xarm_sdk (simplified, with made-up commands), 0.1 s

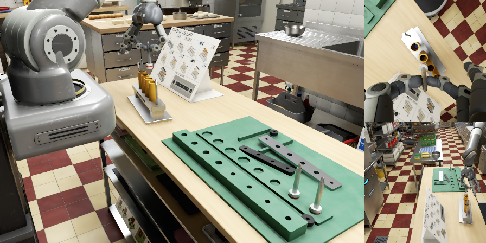R 486 471 1093, -3 3 -100, -70 72 4, 5, tips 0 -17 157, 30 95 176, 0 12 159, -30 95 176. Base. Camera -19 -650 1375, 46 78 -44, 86 -51 0
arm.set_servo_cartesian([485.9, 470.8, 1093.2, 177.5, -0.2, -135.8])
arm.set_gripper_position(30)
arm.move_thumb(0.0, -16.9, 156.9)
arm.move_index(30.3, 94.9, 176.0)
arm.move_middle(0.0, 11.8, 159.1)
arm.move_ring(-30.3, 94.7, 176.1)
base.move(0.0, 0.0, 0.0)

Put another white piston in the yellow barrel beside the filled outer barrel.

arm.set_servo_cartesian([482.1, 500.1, 1082.9, 177.4, 0.3, -133.8])
arm.set_gripper_position(0)
arm.move_thumb(0.0, -6.6, 151.3)
arm.move_middle(0.0, -6.1, 148.2)
arm.move_ring(-30.3, 95.4, 175.4)
